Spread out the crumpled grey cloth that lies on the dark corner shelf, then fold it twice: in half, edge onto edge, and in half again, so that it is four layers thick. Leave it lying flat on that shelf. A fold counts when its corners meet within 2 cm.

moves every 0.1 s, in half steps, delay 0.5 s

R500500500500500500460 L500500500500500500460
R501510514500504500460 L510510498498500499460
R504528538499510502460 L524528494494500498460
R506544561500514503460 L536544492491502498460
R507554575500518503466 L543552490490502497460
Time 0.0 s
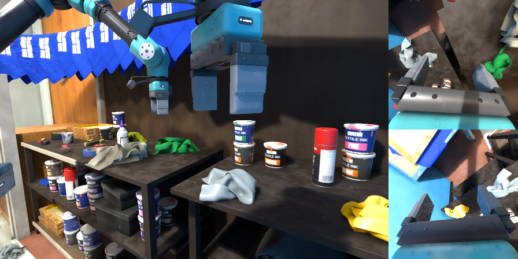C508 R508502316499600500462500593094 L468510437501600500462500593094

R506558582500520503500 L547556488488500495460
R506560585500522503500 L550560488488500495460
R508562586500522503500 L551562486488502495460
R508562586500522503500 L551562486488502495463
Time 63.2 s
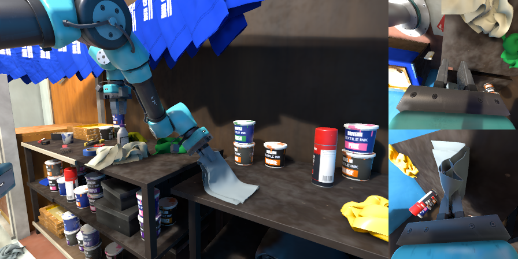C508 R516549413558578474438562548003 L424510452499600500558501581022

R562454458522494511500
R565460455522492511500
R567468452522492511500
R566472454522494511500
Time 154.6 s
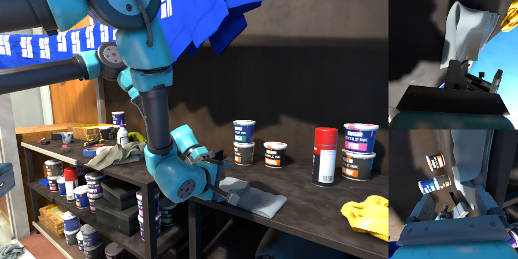C508 R522560394567531568479595477086 L513567413548567444544426449000

L505504504500502500500
L513510509500504500500
L516510512500506500500
L515504510
L509502508500502500500
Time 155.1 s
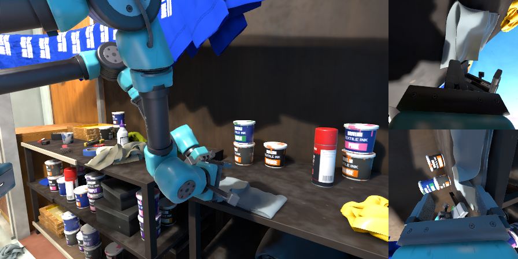C508 R522560394567531568479595477085 L513567413548567444544426449000

hold
L502502501
hold
L500502500
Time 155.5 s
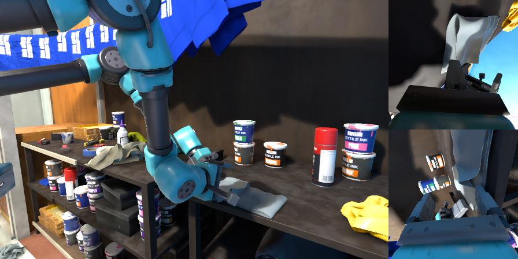C508 R522560394567531568479595477085 L516568414546567442542426448000

hold
L500502497500498500500
L501502493500496500500
L502502486500492500500
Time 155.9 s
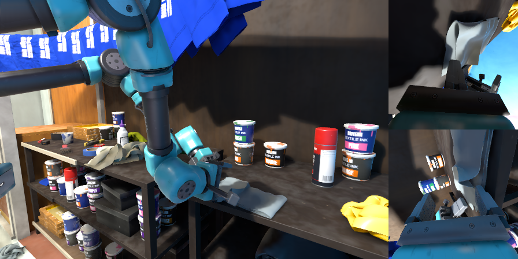C508 R522560394567531568479595477085 L517569415546567442542426447000

L503502481500488500500
L504500480500486500500
L503502479500484500500
L501502480502484501500
L503502479502486501500
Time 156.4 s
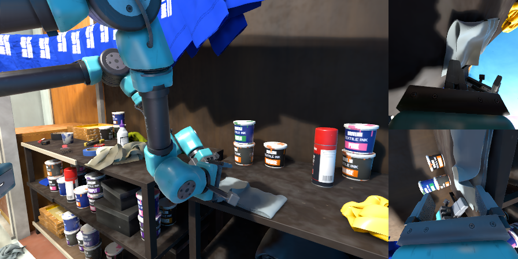C508 R522560394567531568479595477085 L517569414547567442543426448000

L503502481500488500500
L502502483500490500500
L501502490
L501500496
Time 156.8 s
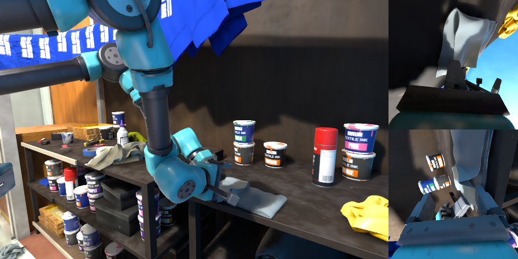C508 R522560394567531568479595477085 L517569410553567447548426453000

L500500500500498500500
L500500500
hold
hold
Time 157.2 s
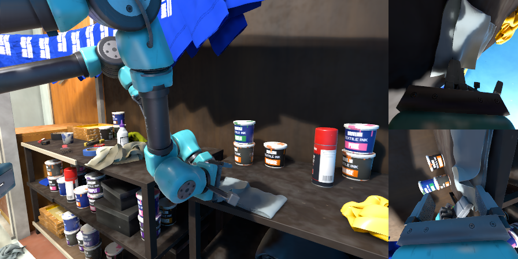C508 R522560394567531568479595477085 L518570406557567453552426458000

L498496514502506501500
L498492527503512503500
L497492537503516503500
L496498539502520501500
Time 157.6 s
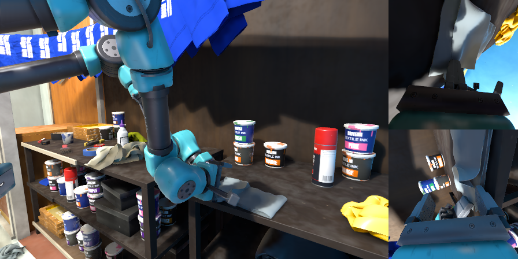C508 R522560394567531568479595477085 L518570405558567453552426458000

L494510532502516501500
L496518520502508501500
L499514507
L500504503
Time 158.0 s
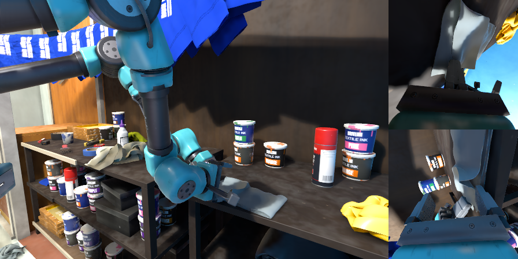C508 R522560394567531568479595477085 L517569408555568452551427455000

hold
hold
hold
L500504497
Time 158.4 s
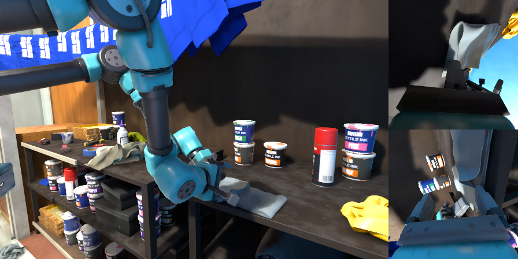C508 R522560394567531568479595477085 L517571415549570448547429448000

L501502493500498500500
L502502486500496500500
L503502481500494500500
L503502481500492500500
L503504481499492502500
L503502479499492502500
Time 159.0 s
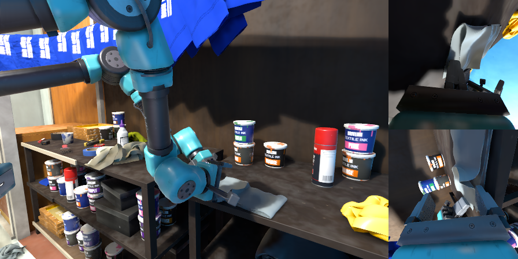C508 R522560394567531568479595477085 L517571415549570448547428449000

L503502479502492501500
L503502479502492501500
L502502483500492500500
L502502486500494500500
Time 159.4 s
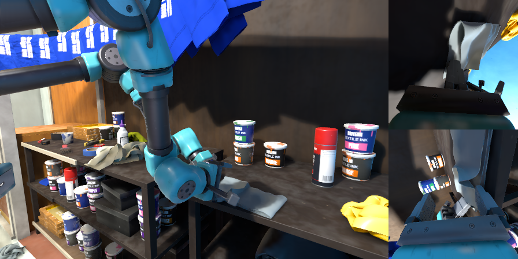C508 R522560394567531568479595477085 L517571412551569449549428451000

L502500489
L501500493502498501500
hold
hold
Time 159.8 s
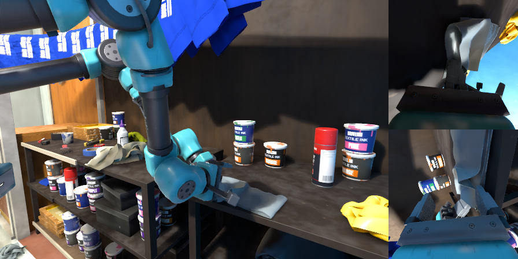C508 R522560394567531568479595477085 L518571408554570452552428454000

hold
R494496498502504501500 L502502501
R488490495502510501500
R481492494503518500500 L500502500
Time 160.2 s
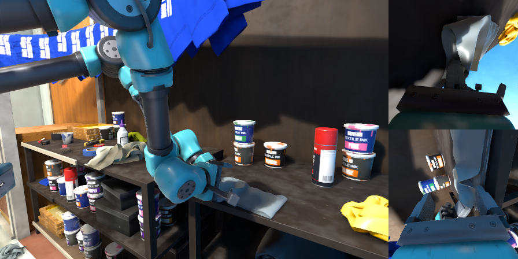C508 R522560394567531568479595477085 L518571406555570454554428455000

R477500490501526498500
R472504489501530498500
R472502489503528497500
R475502492503524497500
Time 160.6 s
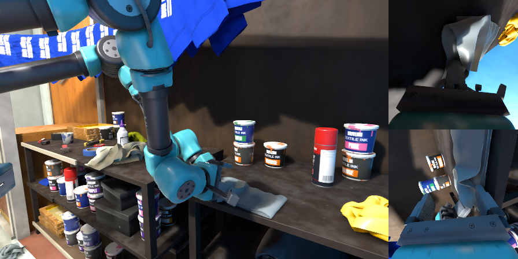C508 R521560394567531567478595478086 L518571406555570455554429455000

R481502494501520498500
R491500498498512499500
R498500499
R500500500500500500500
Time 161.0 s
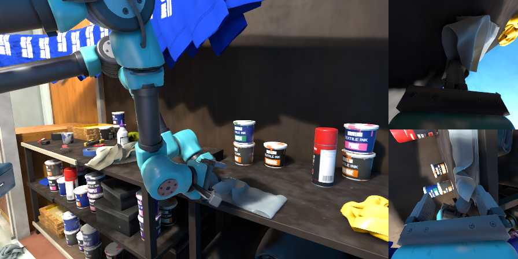C508 R516559392578530555476596483086 L518571406555570455554428455000

hold
hold
L496502502
L493502505
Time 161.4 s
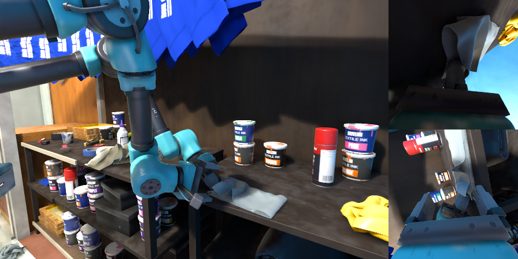C508 R512559390586528543475596488086 L518571406555570455554428455000

L491504508
L489504507
L489502507
L492502503
L496502502
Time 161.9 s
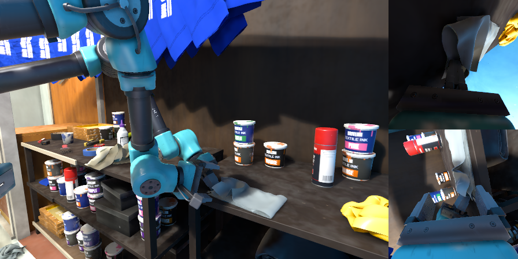C508 R512559390586528543475596488086 L518571406555570455554428455000

hold
L499502502
hold
R501500498500500500464
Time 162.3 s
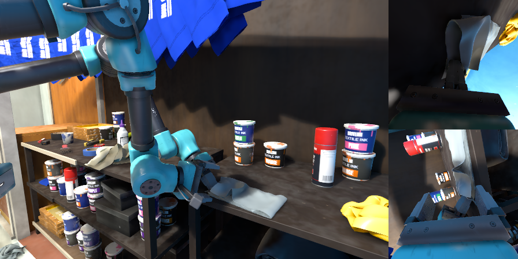C508 R512559390586528543475596488086 L516571407555570455554428455000

R511500491 L499496502
R521498479501498498500 L496490505500502500500
R533498471503496497500 L492486512498504499500
R540500469 L490484521497506500500
R544500477501498498500 L487490534497508500500
R541500485500498497500 L483496544498510499500
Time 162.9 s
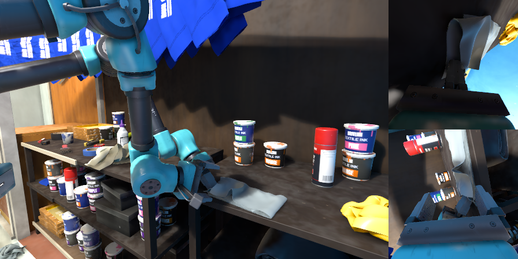C508 R512559390586528543475596488081 L515571408555570455554428455000

R535502490500498497500 L483498544500510500500
R525500492501498498500 L485498532502508501500
R512500495 L493500518
R503500500
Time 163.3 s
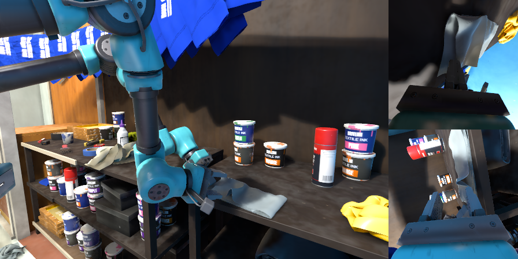C508 R519559385585526545477597488050 L514568410554569453552428455000

hold
hold
R500500500500500500520
hold
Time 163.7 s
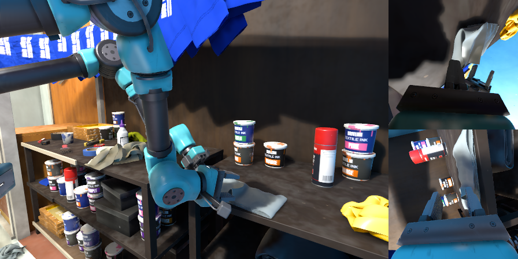C508 R527559382585525546478597488050 L510567419551570449549428451000

hold
hold
R502502501
R502506510
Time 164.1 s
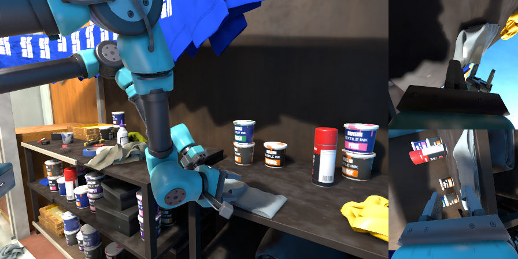C508 R527559382585525547478597488050 L510568420550570449549428451000

R506512521
R506508529500498500500
R505502534500496500500
R496498536500492500500
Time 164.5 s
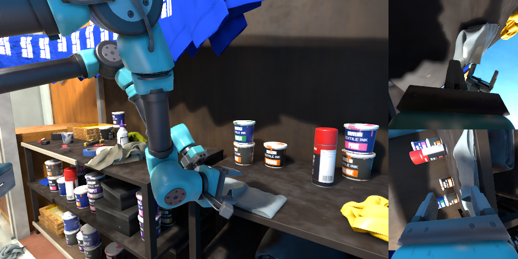C508 R527559382585525547478597488070 L510568420550570449549428451000

R486500535500486500500
R481500534500484500500
R477500533500484500500
R475498532500486500500
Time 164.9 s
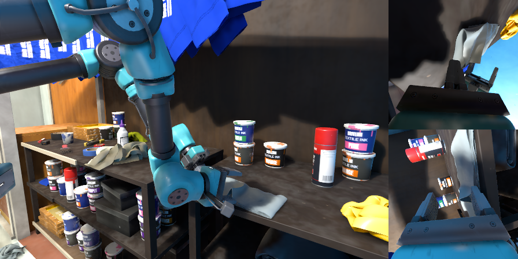C508 R528561387585524547478597488070 L510568420550570449549428451000

R475500532500486500500
R477500530500484500500
R478500526500486500500
R487498515500492500500
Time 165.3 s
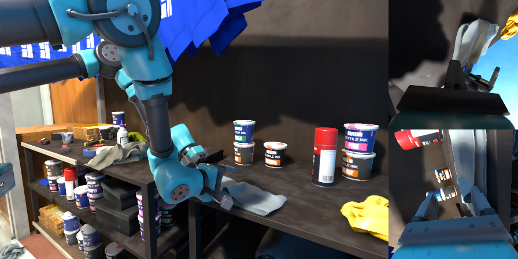C508 R526561395579525556480597486070 L510568420550570449549428451000

hold
hold
hold
R503500500500512500500
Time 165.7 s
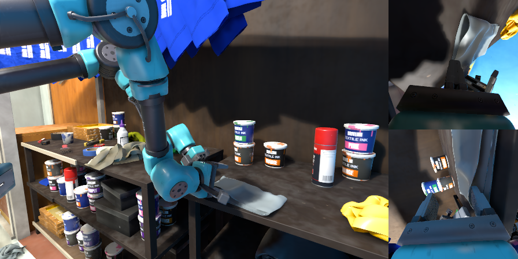C508 R520560402573525564481597484070 L510568420550570449549428451000

R506502502500526500500
R506502505500534500500
R507500504500536500500
R506502502500534500500
R507502501500532500500
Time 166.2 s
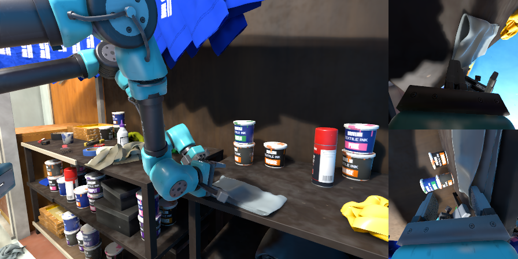C508 R519560403571525566482597483070 L510568420550570449549428451000

R503502500500520500500
R500500500
R500498500500502500500
hold
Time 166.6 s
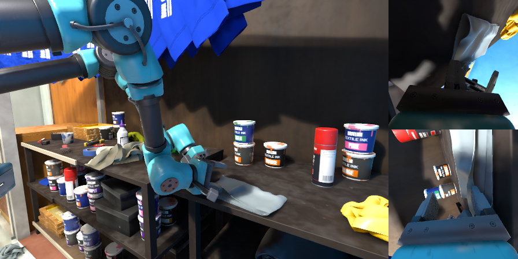C508 R521561403584525548478597488070 L510568420550570449549428451000

hold
hold
R486498485500490500500
R471498470500480500500
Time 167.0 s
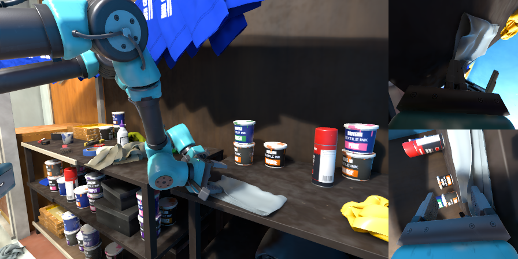C508 R521561403591524535477597492070 L510568420550570449549428451000

R458498456500474500500
R449498451500472500500
R445498450500470500500
R443500453501470498500
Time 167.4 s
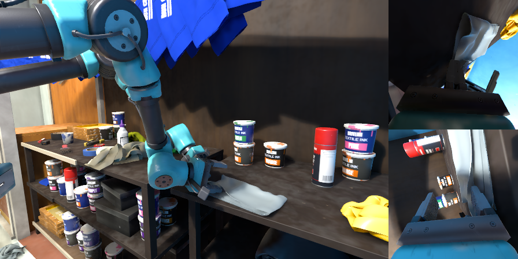C508 R521561403590524535477597491070 L510568420550570449549428451000

R451502458501476498500
R462500467500480500500
R479500482
R492500493500496500500
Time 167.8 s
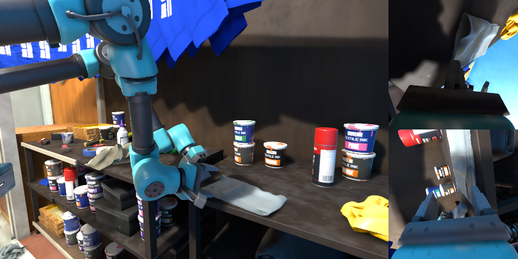C508 R511560394582525552479597487070 L510568420550570449549428451000

hold
hold
R502500501
hold
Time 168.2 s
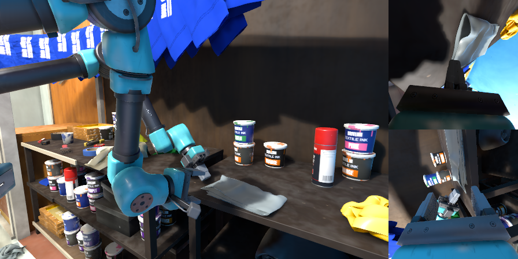C508 R501560385572525565482597484070 L510568420550570449549428451000

hold
R502502501
hold
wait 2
R493508496499496502466 L515500492500502500500
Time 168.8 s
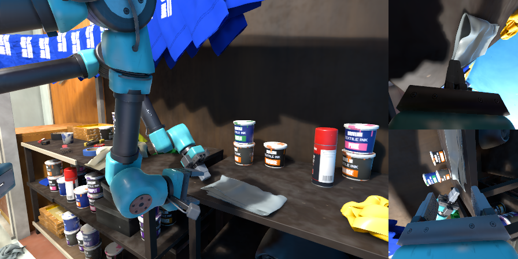C508 R501560385571524566482597484070 L510568420550570449549428451000

R485516495497490503500 L529500485500504500500
R480526496496484505500 L534504482500506500500
R474532496495482503500 L533510483
R476532498495482503500 L523516488498502499500
R480526502496486505500 L510520495
